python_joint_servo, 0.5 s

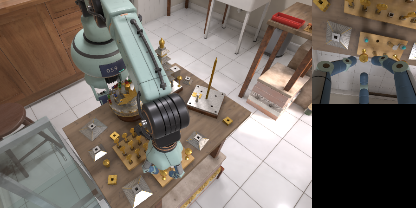R joints 7 60 43 1 69 -86, 666 -80 107, 0 0 -100, 18 98 0, 36, tips 0 -26 146, 22 13 147, -23 13 147. Torso joints 272. Base. Camera 856 -201 655, -57 31 -76, 51 86 -3
arm.servo_j([0.114, 1.039, 0.755, 0.012, 1.210, -1.508])
arm.gripper.move(0.036)
arm.move_thumb(0.000, -0.026, 0.146)
arm.move_index(0.022, 0.013, 0.147)
arm.move_middle(-0.023, 0.013, 0.147)
torso.move(0.272)
base.move(0.000, 0.000, 0.000)

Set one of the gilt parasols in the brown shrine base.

arm.servo_j([0.115, 1.041, 0.755, 0.010, 1.202, -1.507])
arm.gripper.move(0.035)
arm.move_middle(-0.022, 0.013, 0.147)
